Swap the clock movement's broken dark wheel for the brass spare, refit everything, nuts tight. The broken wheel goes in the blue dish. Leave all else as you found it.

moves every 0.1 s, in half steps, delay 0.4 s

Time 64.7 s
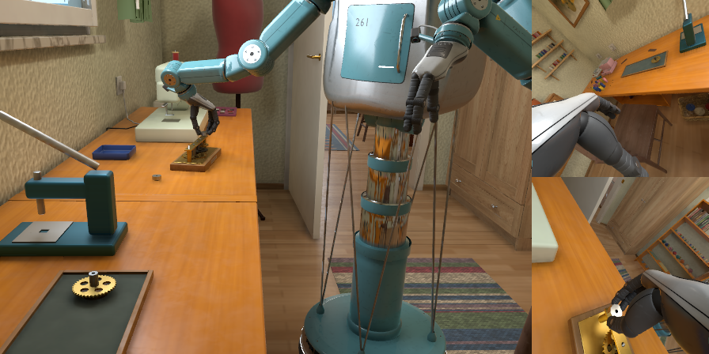C517 R450582654500600500584500555018t515530624i524563626m506564625e499522619 L571535459500600500560500580096t515512623i521394624m504394625e650520492

R499500502500392500500
R499500502500394500500e595520582
R499500502500394500500
R499500502500394500500
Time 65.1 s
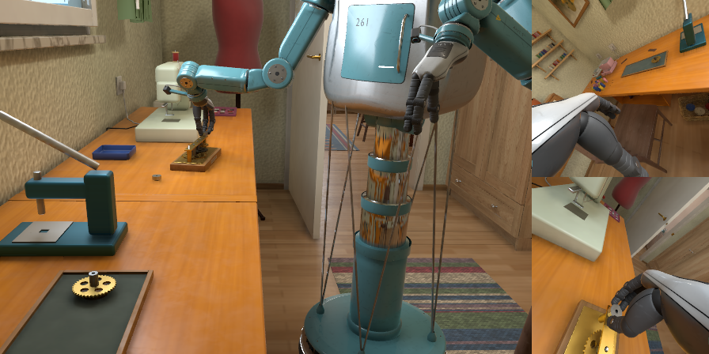C517 R450582654500600501523499597018t515530624i524562626m506563625e519533623 L571535459500600500560500580096t515512623i521394624m504394625e650520492

R499500502498392499500e566478613
R499500502498392499500
R499500502498394499500
R499500502497394501500e505420636
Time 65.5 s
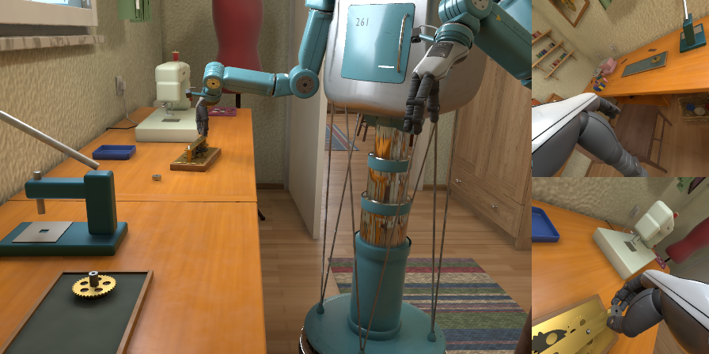C517 R450582654500600501458499591018t515529624i524562626m506563625e534536636 L571535459500600500560500580096t515512623i521394624m504394625e650520492

R499500502497398501500
R499500502498406499500
R497500501498414499500
R497500501498424499500t502510498i498493498m500496499e419392569
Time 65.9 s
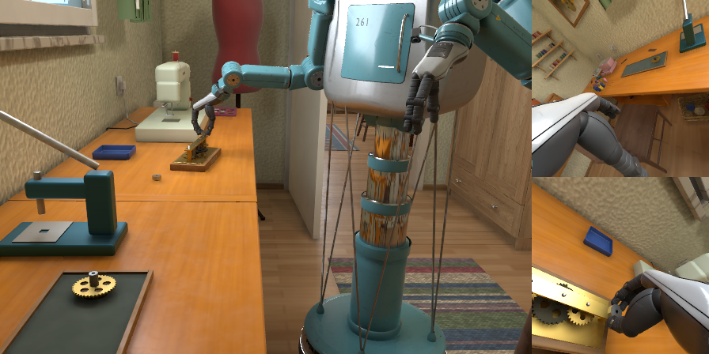C517 R450582653500600502404500526018t515530624i525562626m506563625e544525667 L571535459500600500560500580096t515512623i521394624m504394625e650520492

R499500502498434499500t502508498i498495498m500497499
R499500502501438498500t502510497i498494498e448462509
R498500504501432498500t502512497i499493498m500496499
R497500501498420499500i499491497
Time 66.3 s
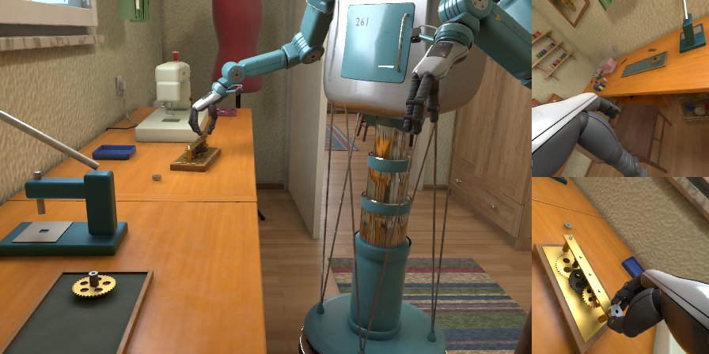C517 R450582653500600501408500461018t514530624i524562626m506563625e532502687 L571535459500600500560500580096t515512623i521394624m504394625e650520492

R498500499498410499500t500512497
R499500497498402499500m500495498
R499502497499396497500
R498502499499392497500
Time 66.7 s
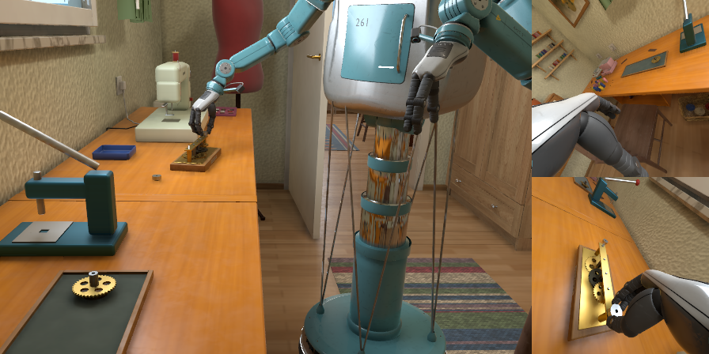C517 R450582654500600502436501423018t516530624i524563626m506563625e523500686 L571535458500600500560500580096t515512623i521394624m504394625e650520492

R500498500501404498500t500508498i499495499m500498499
R500498500501442498500t500502500i500499500m500499500
R500500500501478498500t500499500i500501500m500501500
R501500498500494500500t500498500m500501500
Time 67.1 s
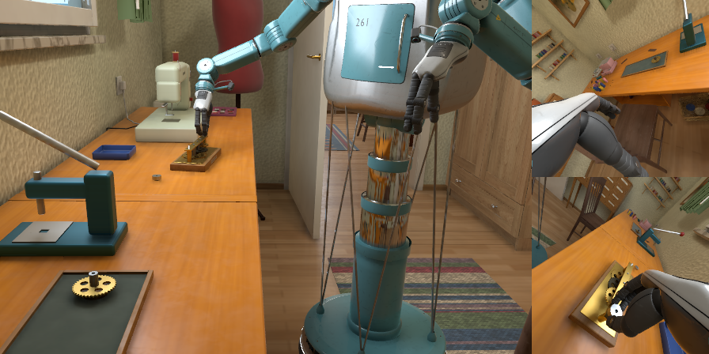C517 R450582654499600501502501400018t516530624i524562625m506563625e506502674 L571535459500600500560500580096t515512623i521394624m504394625e650520492

R501500498500510500500t500498500i500501500m500502500
R501502498500550500500t500497500i500502500m500502500
R501502498500586500500t500495500i499507500m500506500
R502500501498604499500t499495500i499506499
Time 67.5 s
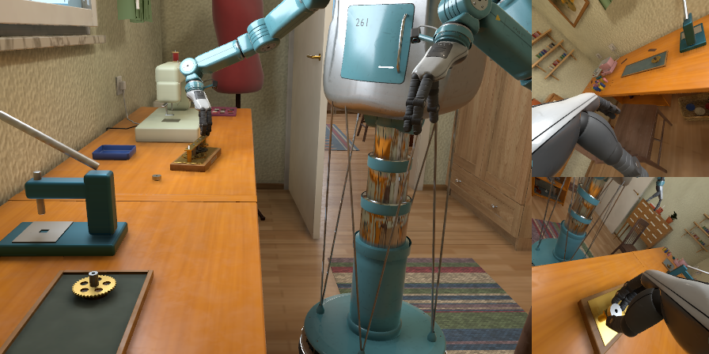C517 R450581654499600500536501407021t516529624i525564626m506564625e499502669 L571535459500600500560500580096t515512623i521394624m504394625e650520492

R500498500497606501500t499497500
R500498500499602502500i500501500e579484548
R500498500499596502500
R500498500499584502500
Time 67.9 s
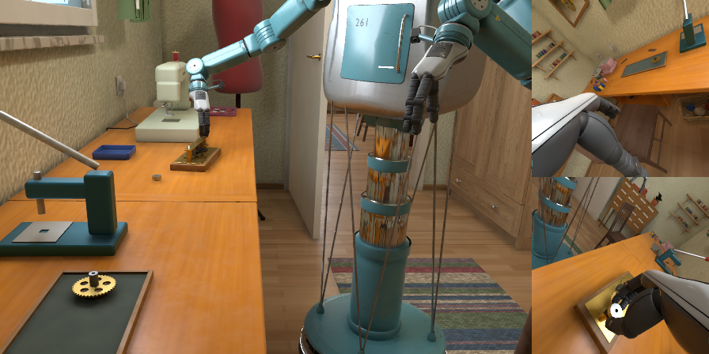C517 R450582654500600501497501400029t516525624i524569626m506568625e512502679 L571535459500600500560500580096t515512623i521394624m504394625e650520492

R501500498497570501500e537494516
R500498496497562501500e556540492
R500500496499566502500e573578469
R498498499499576502500
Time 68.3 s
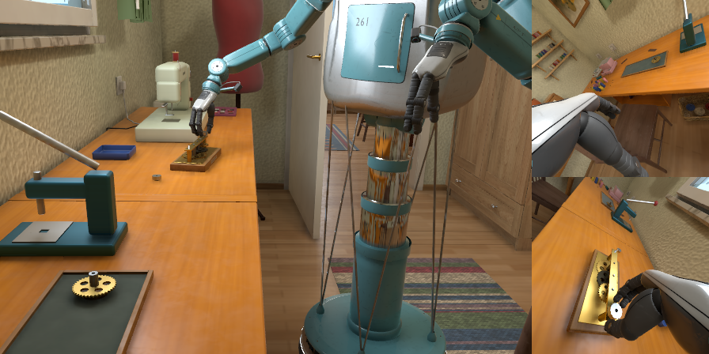C517 R450582654501600502439502421033t516523624i524571626m506571625e523499686 L571535459500600500560500580096t515512623i521394624m504394625e650520492

R499500502501582503500
R497500501502592501500
R497500501502602501500
R500500500500608500500
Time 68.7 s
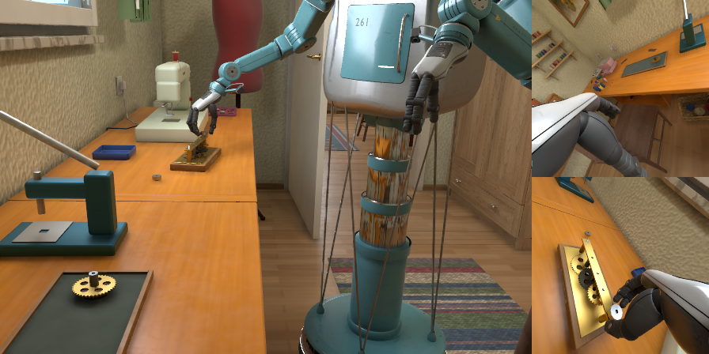C517 R450582653500600500406500465033t515523624i524571626m506571625e537510682 L571535459500600500560500580096t515512623i521394624m504394625e650521492

R501502498500608500500
R501502498503608499500
R501502498503608499500e438526385
R501500498501608498500
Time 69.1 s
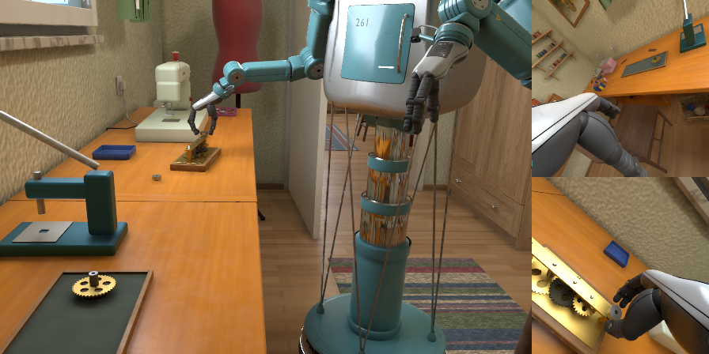C517 R449581654500600500405500531033t515523624i524571626m506571625e544530659 L571535459500600500560500580096t515512623i521394624m504394625e650520492

R498500499501608498500
R499502497501608498500
R499500497501608498500
R499500497501608498500
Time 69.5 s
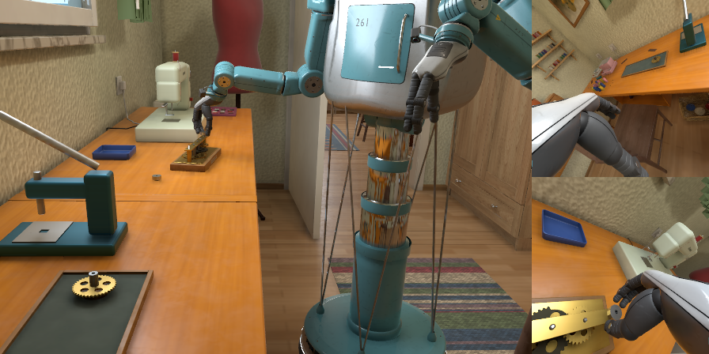C517 R450581654499600500454500589033t515523624i524571626m506571625e533536635 L571535458500600500560500580096t515512623i521394624m504394625e650520492

R500500500501608498500
R500500500501606498500
R498498499500604500500
R499498497500572500500
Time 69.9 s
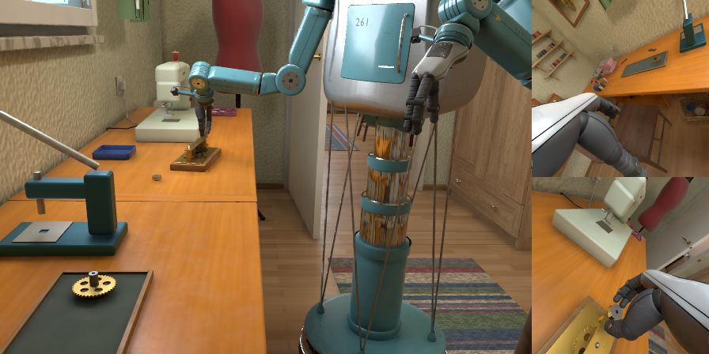C517 R450582654499600500529500596033t515523624i524571626m506571625e513531620 L571535459500600500560500580096t515512623i521394624m504394625e650520492

R501498498498532499500
hold
hold
hold
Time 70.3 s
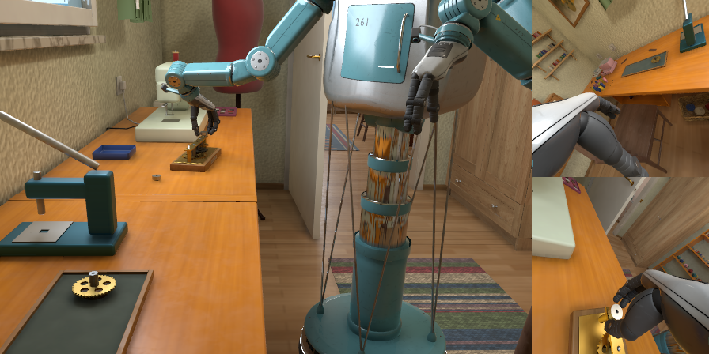C517 R449582654499600501586500551033t515523624i524571626m506571625e495518620 L571535459500600500560500580096t515512623i521394624m504394625e650520492

Rt500505500i500494500m500496500
Rt500506500
Ri500494500m500495500
Rt500505500i500494500m500495500
Rt500502500i500494500m500495500
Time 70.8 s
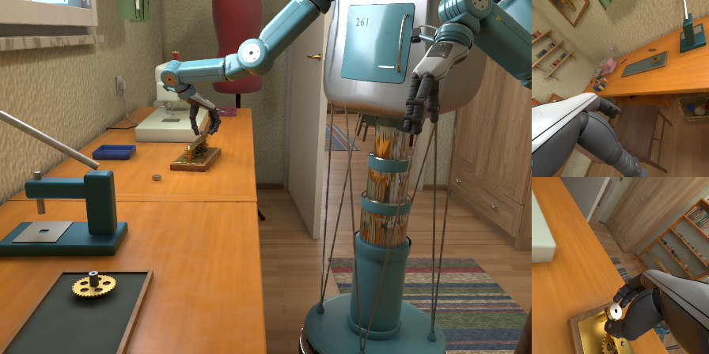C517 R450582654500600500589500545033t515523624i524571626m506571625e494518621 L571535459500600500560500580096t515512623i521394624m504394625e650520492

Rt500499500i500498499m500495500
Rt500503499i499496499m500499500
Rt500509498i499495498m500498499
Rt501512497i499494498m500498498
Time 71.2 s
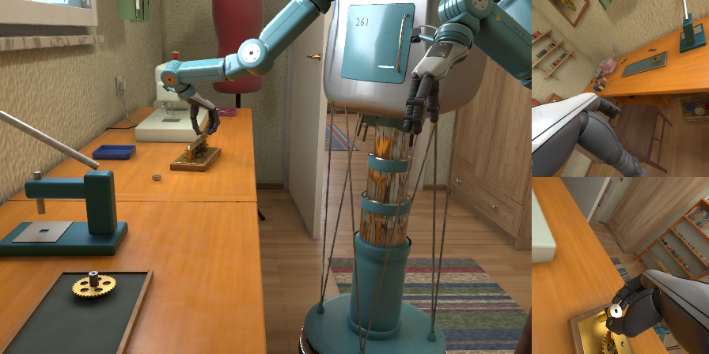C517 R450581654500600500589500545021t516528625i524564626m506565625e494518621 L571535459500600500560500580096t515512623i521394624m504394625e650520492

R498500499m500497498
R498500499500484500500
R499500502502444501500i499493499
R499500502502410501500m500496499e580560492
R500500500500396500500i499493498
R500500500500392500500t501512497i498492497m500495498
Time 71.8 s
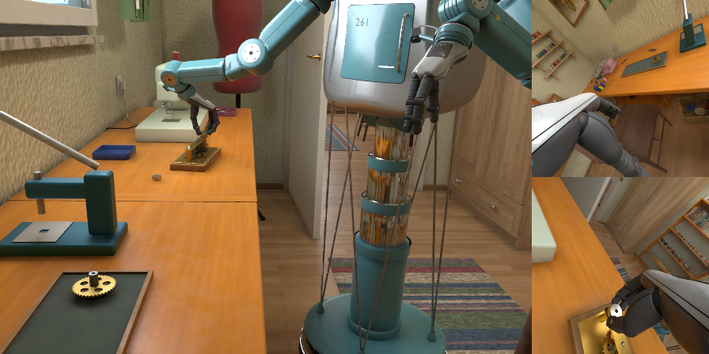C517 R450582654500600500588500548019t516529624i524563626m506564625e495519620 L571535459500600500560500580096t515512623i521394624m504394625e650520492

R500500500500392500500
R500500500501394498500t501513497m500495498e600538556
R499500502500394500500e595524582
R499500502500394500500
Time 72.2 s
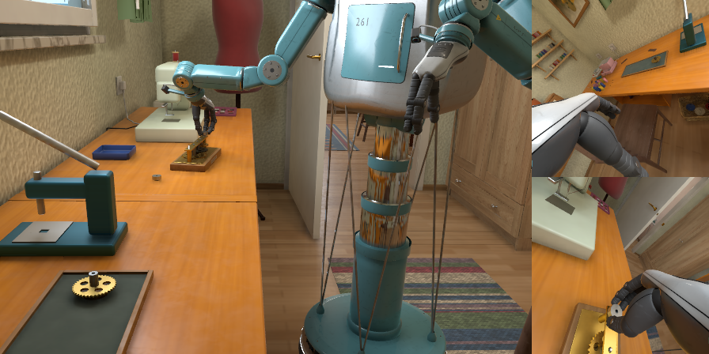C517 R450582654500600500536500593019t515529624i524562626m506564625e513531621 L571535459500600500560500580096t515512623i521394624m504394625e650520492

R500500500500392500500e580494601
R500500500500392500500
R499500502498394499500
R499500502498394499500e531444628
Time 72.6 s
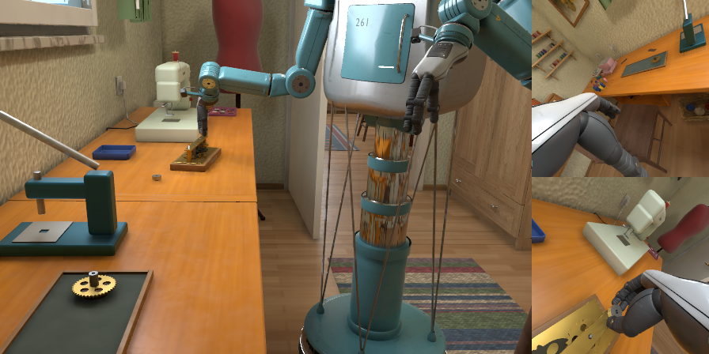C517 R450582654500600501461499592019t515529624i524562625m507563625e533536635 L571535459500600500560500580096t515512623i521394624m504394625e650520492

R499500502498394499500
R499500502498396499500
R499500502498404499500
R499500502498412499500
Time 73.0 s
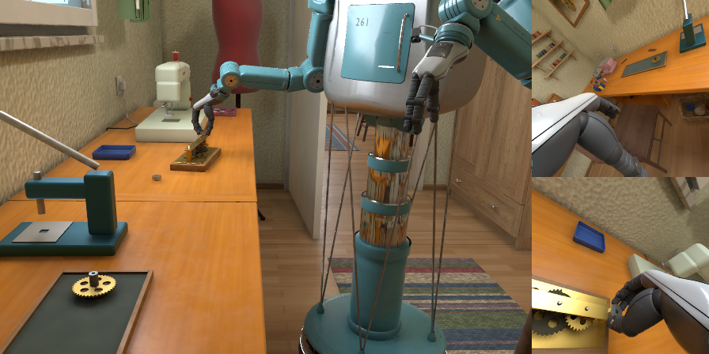C517 R450581653500600501408500539019t515529624i524563626m507564625e544529659 L571535459500600500560500580096t515512623i521394624m504394625e650520492

R499500502498422499500
R499500502498432499500t503513496m499494498e429416541
R498500504498436499500
R497500501500432500500
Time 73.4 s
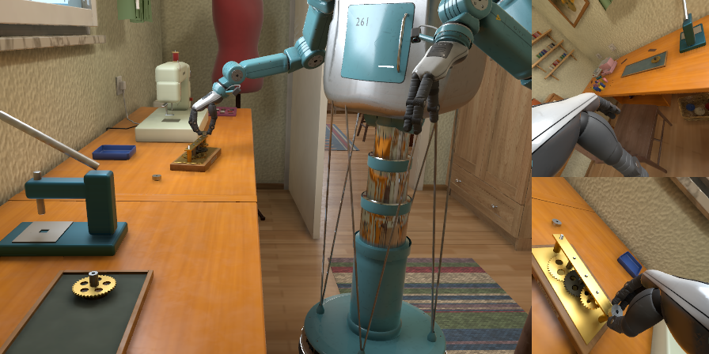C517 R450582653500600501405500470019t514530624i524562625m507564625e537509683 L571535459500600500560500580096t515512623i521394624m504394625e650520492

R497500501500420500500
R498498499498410499500
R498500499498402499500
R499500497498396499500
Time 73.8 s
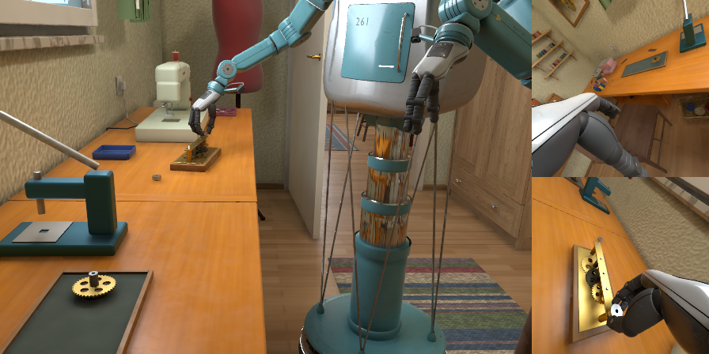C517 R450582654500600501430501429018t516530624i524563626m506563625e525498687 L571535458500600500560500580096t515512623i521394624m504394625e650520492

R499500497501392498500
R498498499501402498500t500509498i499494499m500497499
R498496499501438498500t500503500i500498500m500499500
R500498500501474498500t500499500i500501500m500501500
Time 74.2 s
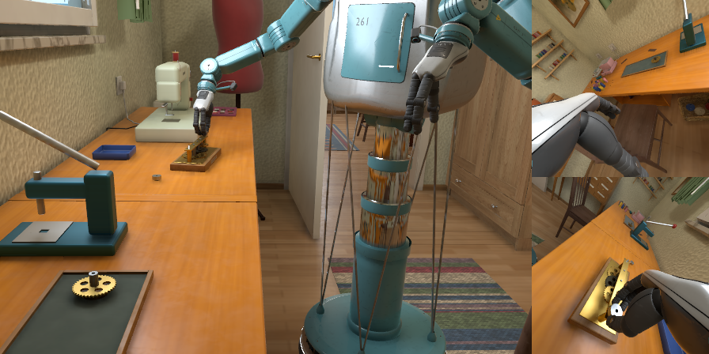C517 R450582654499600500490500400018t516530624i524563626m505563625e512502678 L571535459500600500560500580096t515512623i521394624m504394625e650520492

Rt500499500m500502500
R501500498500508500500t500498499i500502499
R501500498500546500500t500498500i500502500m500502500
R501502498500584500500t499495500i500506500m500505500
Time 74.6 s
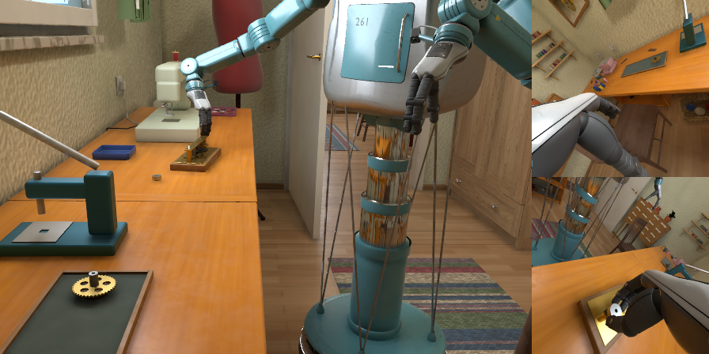C517 R450581654500600500536500407021t517529625i524565626m505564625e499502668 L571535459500600500560500580096t515512623i521394624m504394625e650520492

R502500501500604500500t499495500i500505500
R500498500500606500500t499497500m501504500e592490563
R500498500499600502500t499499500
R500500500499594502500
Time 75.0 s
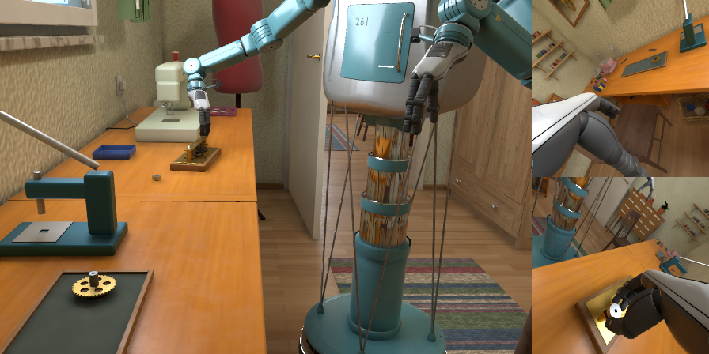C517 R450582654500600501508501400026t517526624i524568626m505567625e507502675 L571535459500600500560500580096t515512623i521394624m504394625e650520492

R499498502499584502500
R501498498497572503500e529480519
R500498496497564503500e543516502
R500500496497564501500
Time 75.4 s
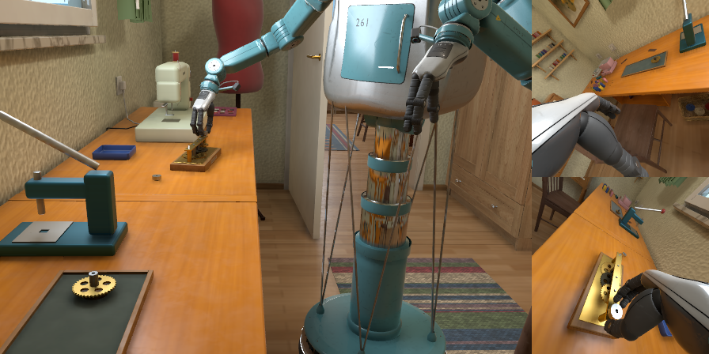C517 R450582654501600502440502420033t516523624i524571626m506571625e523499686 L571535459500600500560500580096t515512623i521394624m504394625e650520492

R498500499499572502500e573592454
R499500502502580501500
R499500502502590501500
R499500502502600501500
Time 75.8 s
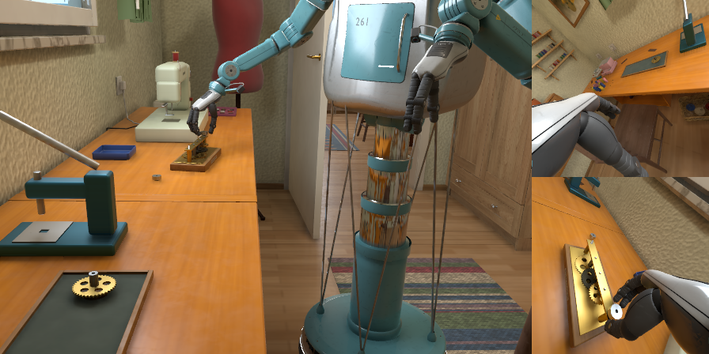C517 R450581653500600500410500457033t515523624i524571626m506571625e531501687 L571535459500600500560500580096t515512623i521394624m504394625e650520492

R500500500502606501500
R500500500500608500500
R500502500501608498500e460554375
R500502500501608498500
